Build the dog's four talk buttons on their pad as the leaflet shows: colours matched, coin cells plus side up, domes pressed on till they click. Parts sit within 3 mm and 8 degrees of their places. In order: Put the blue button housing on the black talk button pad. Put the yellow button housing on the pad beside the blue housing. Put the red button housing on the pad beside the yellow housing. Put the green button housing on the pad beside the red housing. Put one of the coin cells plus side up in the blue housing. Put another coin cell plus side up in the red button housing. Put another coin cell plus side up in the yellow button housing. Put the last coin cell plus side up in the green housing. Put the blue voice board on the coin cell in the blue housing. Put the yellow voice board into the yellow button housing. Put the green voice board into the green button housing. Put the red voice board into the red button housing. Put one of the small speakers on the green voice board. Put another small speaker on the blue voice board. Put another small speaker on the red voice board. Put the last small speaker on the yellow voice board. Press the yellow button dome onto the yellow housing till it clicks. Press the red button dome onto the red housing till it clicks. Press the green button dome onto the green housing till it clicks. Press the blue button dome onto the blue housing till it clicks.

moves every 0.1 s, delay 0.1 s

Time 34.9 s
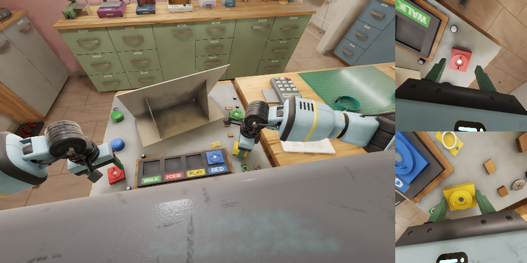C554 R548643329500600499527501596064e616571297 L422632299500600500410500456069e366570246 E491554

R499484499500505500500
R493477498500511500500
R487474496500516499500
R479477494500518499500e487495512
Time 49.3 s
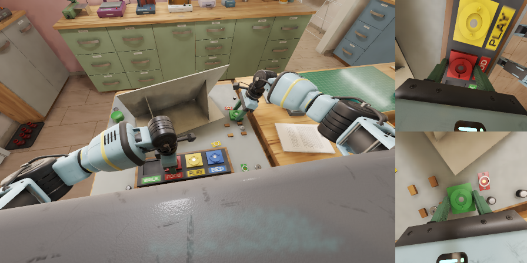C554 R550640379466594500498500600054e598572309 L477639310500600500518500402062e407591278 E491554

R498470477 L487467496500490500494e484480506
R495477463 L474468494500488500500e471471503
R490488452e533493481 L462476491500487500494e461473492
R480496451 L454486489499486500500e458482480
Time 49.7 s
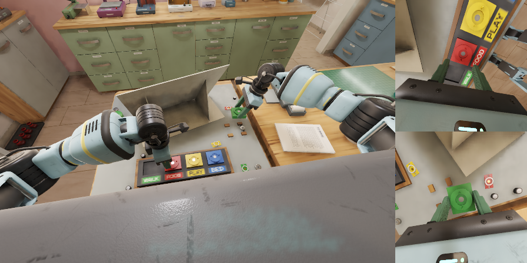C554 R548629367466594500498499600054e611568302 L468626309500600500533501405048e395580278 E491554

R469498456499498501500 L451493489499486500495
R461501462 L449498491500486500500
R456500467499498500500 L449499494500486500496
R453500471499497500500 L449499499500486500500
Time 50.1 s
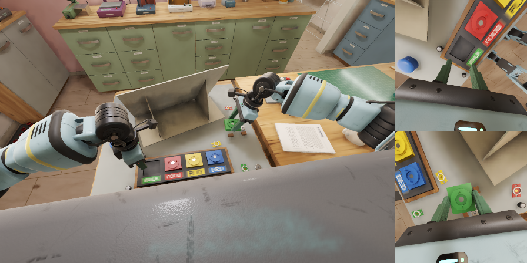C554 R534629349466594499497500600054e612569301 L446623304500600500552500415039e378576264 E491554

R452500474 L450500506500486500500
R452500476500498500500 L452500515499486500500
R451500477500497500500 L454499522499486500500
R451500478 L458499529500486500500
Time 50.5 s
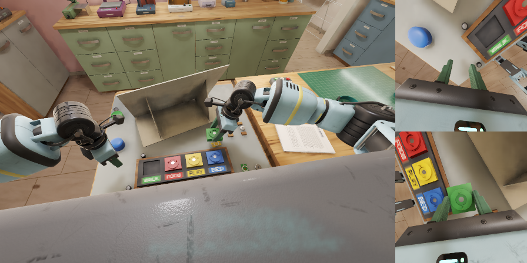C554 R513629337466594497493500600054e600573307 L425623308500600500570499428039e370571254 E491554

R451499478500498501500e464505514 L461500533501486500500
R451499477500498500500 L463500535501486500500
R451499478500498500500 L465500534500487500500
R451500477500497500500 L470499530500489501500
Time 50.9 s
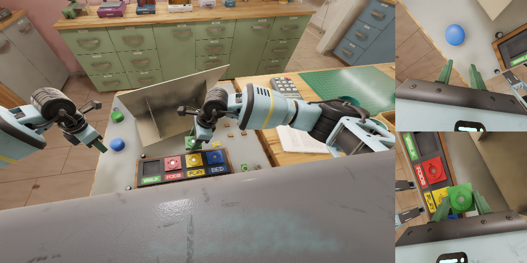C554 R491628327466594496490500599054e582576312 L407623322501600500583499445039e370569256 E491554

R451500477 L476499525500491501500
R451500477500498501500 L483500518501493500500
R452500476500498501500 L489500511501496500500
R457501475501498500500 L495500505
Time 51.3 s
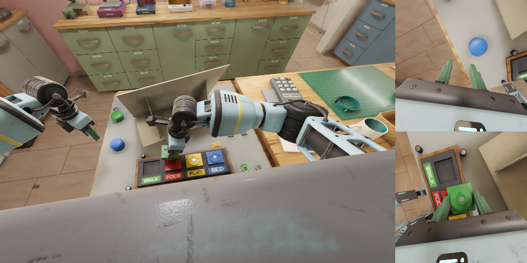C554 R469628317466594495486501599054e562578313 L398623332501600500590499456039e372569259 E491554

R464503476501498500500
R478510483
R491516491
R498513497
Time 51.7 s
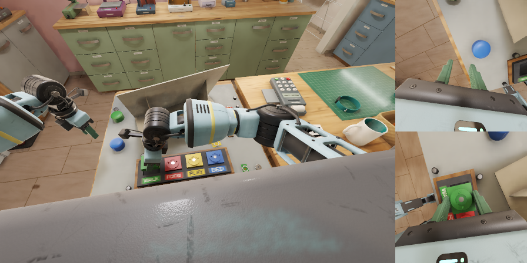C554 R456632308467594495484500599054e551581311 L397623333500600500590500456039e373569260 E491554

hold
R500502500
hold
hold
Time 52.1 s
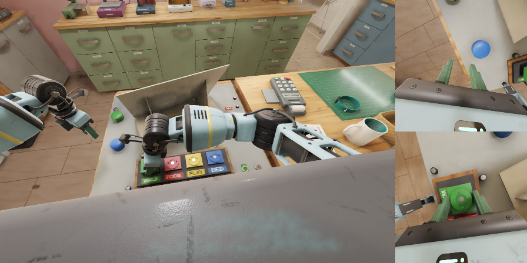C554 R456634308466594495484500599054e551581311 L397623333500600500590500456039e372569260 E491554

hold
hold
R499502501
R499505502500501500500
R500507501
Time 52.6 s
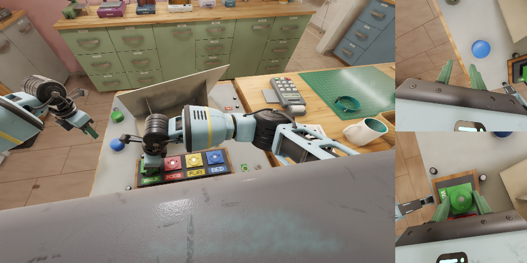C554 R455635308466594495485500599054e551582310 L397623333500600500590500456039e372569260 E491554

R500507500
R500507500
R499506500
R500505500
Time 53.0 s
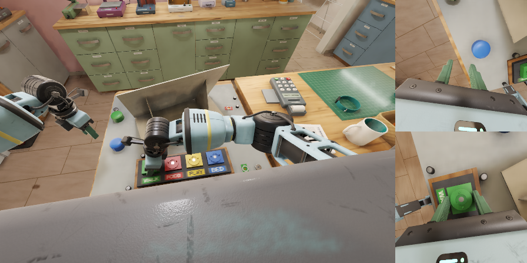C554 R455639308466594495485500599054e551583310 L397623333500600500590500456039e372569260 E491554

R500504500
R500503500
hold
hold
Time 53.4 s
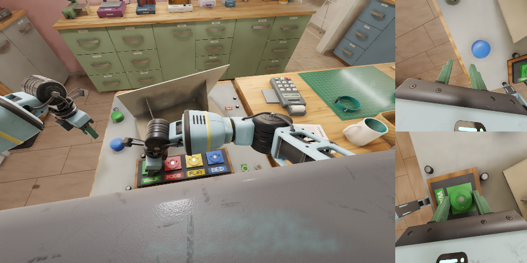C554 R455640308466594495485500599054e551584309 L397623333500600500590500456039e372569260 E491554

R500501500500500500510
R500501500500500500509
R500500500
hold
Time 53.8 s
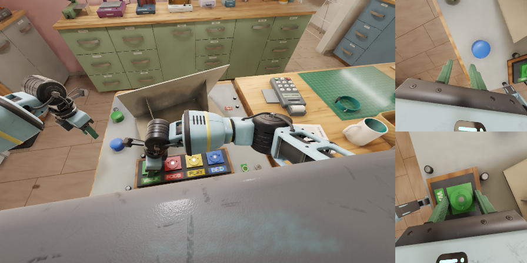C554 R455640308466594495485500599063e551584309 L397623333500600500590500456039e372569260 E491554

R500499500 L499499500
R500493501 L496497500
R501486504499502501482 L492493499
R502477513499505502500 L485486497500499500500
R503470525500507503487 L478480496
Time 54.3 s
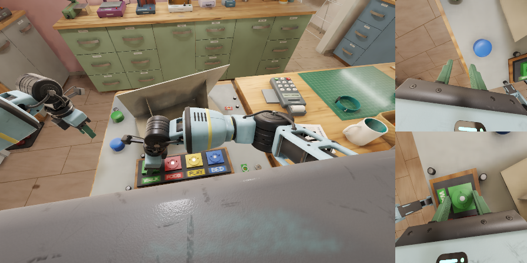C554 R456634309465593494488501599048e552582311 L393619332500600500590500457039e371567258 E491554

R504470533501508503500 L473475497
R506479532501507501500 L471475497
R503484522501505501500 L474477497
R501488512501503502500 L479480496
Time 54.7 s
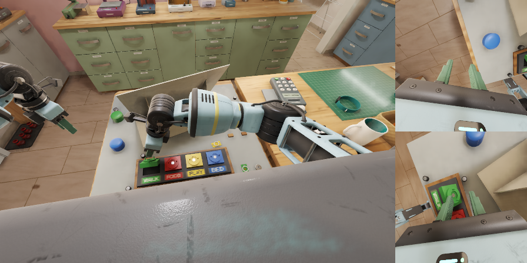C554 R457623321461592499497500600039e555576313 L382609330500600500590500457039e368561254 E491554

R501494505500502501500 L486487497
L492492499
L496497500
hold
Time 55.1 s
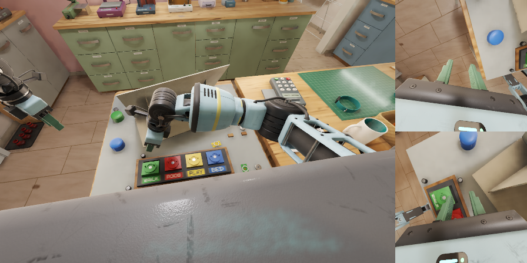C554 R457621323460592499499500600039e556576314 L377605330500600500590500457039e367559254 E491554

hold
hold
B500500497
B501502490
B501505478
